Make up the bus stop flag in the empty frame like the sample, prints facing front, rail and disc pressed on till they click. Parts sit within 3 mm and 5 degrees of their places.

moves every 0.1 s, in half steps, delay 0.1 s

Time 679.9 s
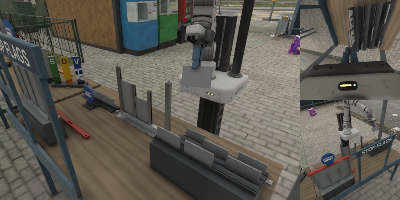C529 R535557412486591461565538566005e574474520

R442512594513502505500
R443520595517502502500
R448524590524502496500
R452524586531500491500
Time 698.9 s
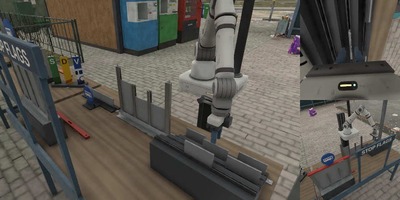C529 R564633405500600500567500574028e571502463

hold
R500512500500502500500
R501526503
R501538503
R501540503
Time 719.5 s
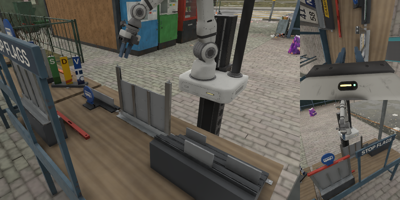C529 R461573502462592489561534572028e562474529

R418534575508502506500
R420540574509502504500
R420542574509502504500
R420542574507502504500
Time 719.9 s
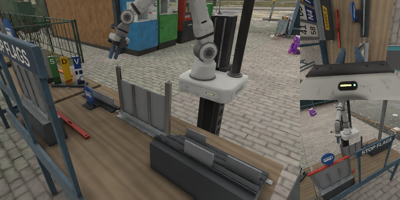C529 R441580520458591495561532573028e544479530

R421542572507502504500
R422546570507502504500
R424552567506502505500
R426560566506502505500
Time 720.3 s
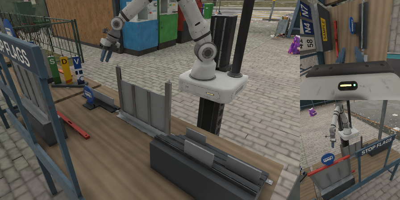C529 R425589535456590500561530574028e527487534

R434570561505502503500
R439578554505502503500
R448588550510502498500
R456594543513504493500
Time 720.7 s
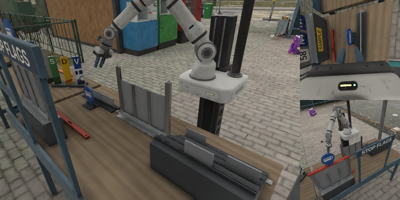C529 R413602546454589503561529574028e515496538

R466602537520506488500
R475608532524506483500
R484608523526506484500
R489604517522506487500
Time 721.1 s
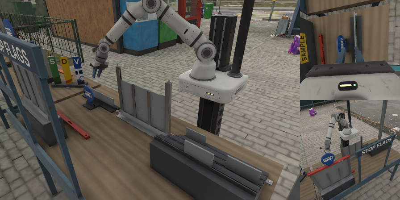C529 R405623554463591516565513575028e500511539

R494582508517504493500
R498556504
R500526500
hold
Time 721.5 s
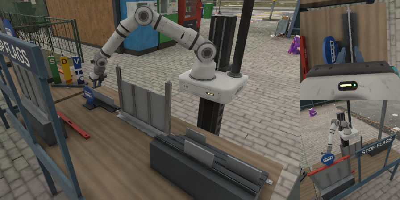C529 R404642557469591528567500574028e491525537

R500500500
hold
R502502501
R504518502
R503536504
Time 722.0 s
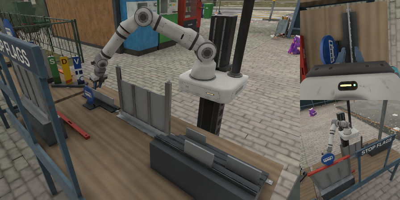C529 R404643557469591528568500574028e490526537

R503554504
R501560503
R502552501
R500536500
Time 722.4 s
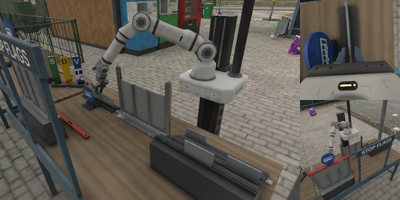C529 R404654557469591528568500574028e488531538

R500518500
hold
hold
R500498500500502500472
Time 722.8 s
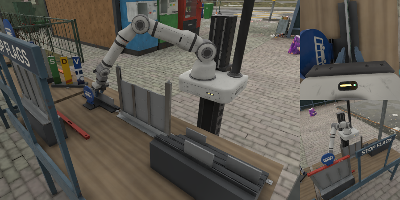C529 R404657557469591528567500574028e486535538

hold
hold
hold
hold
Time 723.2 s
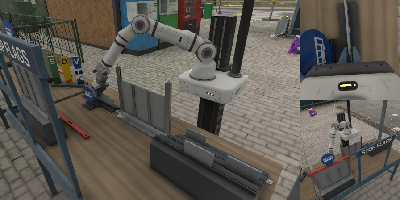C529 R404657557469591528568500573007e486535538

hold
R500498500
R500484500
R500462500
R501432498
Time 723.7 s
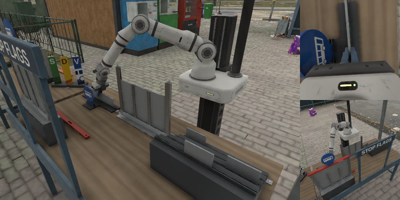C529 R404656557469591528568500573006e486534538

R504410497
R506398492
R510392485
R515394474
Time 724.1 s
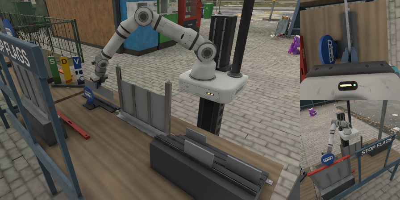C529 R405637556469591528568501573006e494519536

R521396463
R528404454
R533412443
R540424433
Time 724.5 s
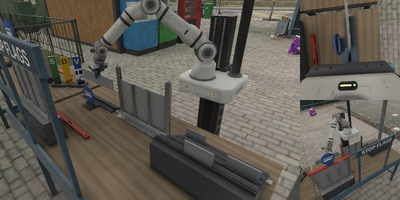C529 R410616548469591528568500573006e505505531

R545432424
R548442419501498498500
R550452413
R552460410
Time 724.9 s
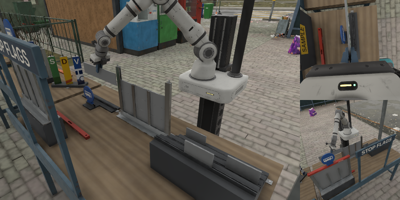C529 R419602532469591529568500574006e516496524

R552462410
R554462411
R557464412
R565464416
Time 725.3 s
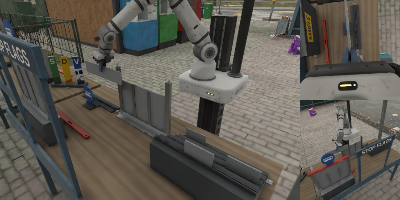C529 R430594513469591529568499574006e526490517

R570462423
R579462432
R586464440
R591464447499500497500
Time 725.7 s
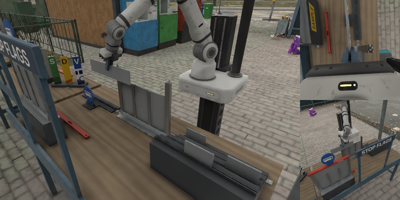C529 R443587499469590529568500574006e535485514

R595464454
R597464459
R597464459
R597464459
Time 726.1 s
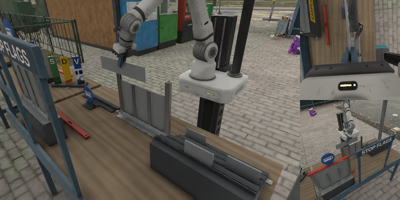C529 R465579488469591529568499574006e553478515

R591466461
R571474471
R548482480
R523492489
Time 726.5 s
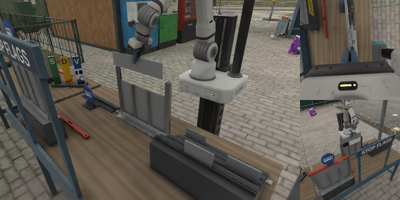C529 R482573481469591529567499574006e562475518

hold
R500498500
hold
hold
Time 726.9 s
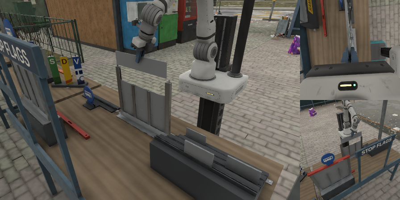C529 R484572480470591529568499574006e563475519

R504504506
R507510513
R508514515
R505516512
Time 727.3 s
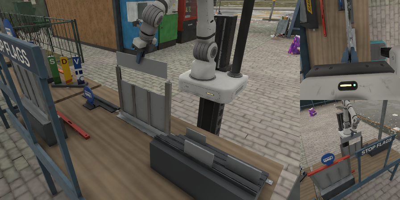C529 R485574481470591529568499574006e563475519

R502518505502502501500
R501518503
R502516501500500500500
R502516501
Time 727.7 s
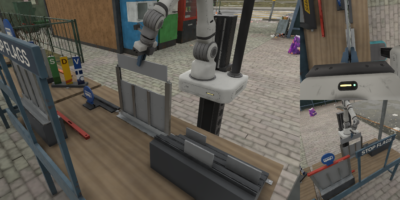C529 R485578483470590530568499573006e563475519

R500524500
R498534499
R498548499
R500558500
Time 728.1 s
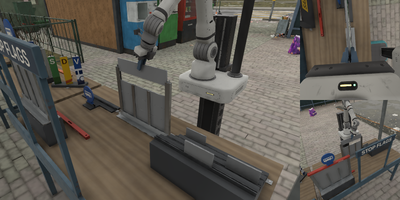C529 R485585483470591530568499573006e559476516

R500556500
R500546500
R500532500
R500520500
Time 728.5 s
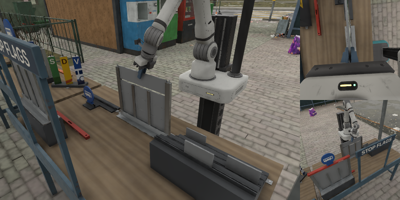C529 R485595483469591530568499573006e555478512

R500510500
hold
hold
R500498500
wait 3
R500500500500500500522
hold
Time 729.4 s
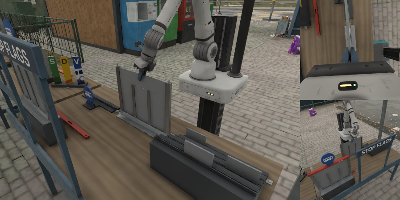C529 R485596483469591529568499573006e554479511

hold
hold
hold
hold
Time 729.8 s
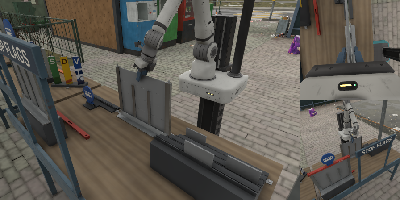C529 R485596483469591530568499573028e554479511

R500492500
R500474500
R502448501
R502420501
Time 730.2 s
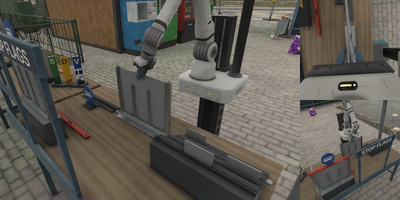C529 R485591483470591530568499573028e557477513

R500410500
R500426500
R500454500
R500480500
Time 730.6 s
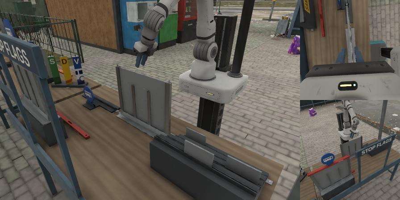C529 R485576483469591529568499573028e563475519

hold
hold
R500500500
B505500495
B516500485
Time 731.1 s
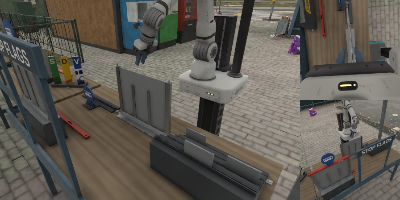C529 R485575482469591529568499573028e563475519

B526499472
R493504496 B532499462
R497502501 B530499460
B522499466
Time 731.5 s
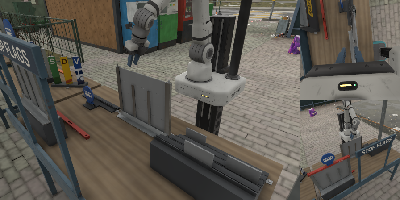C529 R473575480471591531572499569028e553475512

B510498478
hold
hold
R502498501
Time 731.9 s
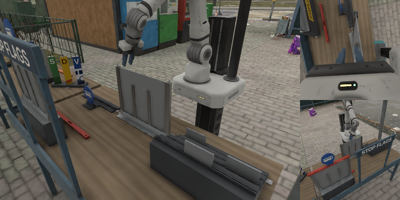C529 R470575481472591532574499567028e551475510

hold
hold
hold
R486512503500500500540 B500500500
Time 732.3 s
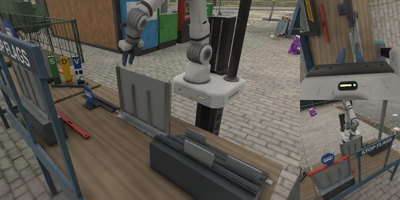C529 R470575481472591532575499567028e551475510

R466530504500500500540
R442550505500498500540
R427562506500498500540
R420570507500498500540
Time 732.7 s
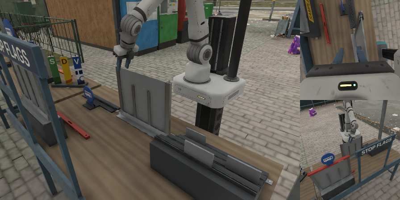C529 R462583482472591532574499567045e545477507

R418572507499498502500
R420572507499496502500
R419570509499496502500
R417570508499496502500
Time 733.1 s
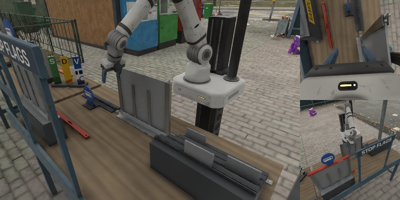C529 R443600484472591531573499569080e523487499

R418572507499496502500
R418572507
R417570508499496502500
R417570508499496502500
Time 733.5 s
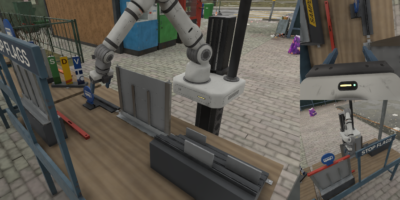C529 R426615486471591530571499570080e506499496

R417570508499496502500
R418570507
R418570507499496502500
R418570507
